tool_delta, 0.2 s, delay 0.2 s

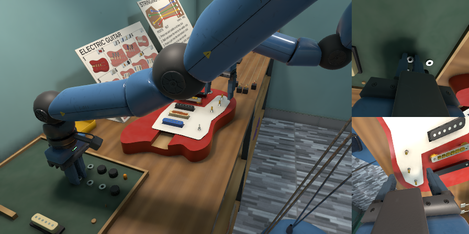R 133 423 788, 0 100 0, -82 0 57, 78. L -292 505 486, 0 100 0, 40 0 92, 17. Base. Camera 529, -2 55 83, 100 4 0

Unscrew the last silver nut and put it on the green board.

R500501500 L499500502500500500515 B500500500
